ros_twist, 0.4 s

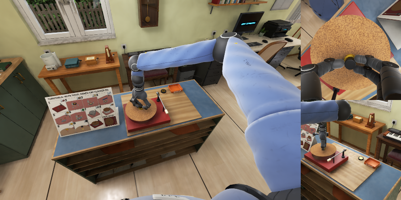R 743 -11 983, 0 -1 -100, 60 80 0, 23, tips 0 -28 158, 15 18 160, -15 17 160. Base. Head -7 46. Camera 139 -14 1678, 69 -8 -72, -12 -99 0

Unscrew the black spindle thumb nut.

twist: {linear: {x: 0.000, y: -0.001, z: 0.000}, angular: {x: -0.01, y: 0.01, z: 1.86}}
gripper: {position: 0.005}
thumb: {thumb_x: 0.000, thumb_y: 0.017, thumb_z: -0.007}
index: {index_x: 0.000, index_y: -0.014, index_z: -0.005}
middle: {middle_x: 0.000, middle_y: -0.013, middle_z: -0.005}
cmd_vel: {linear: {x: 0.000, y: 0.000}, angular: {z: 0.000}}
head: {pan: 0.00, tilt: 0.00}
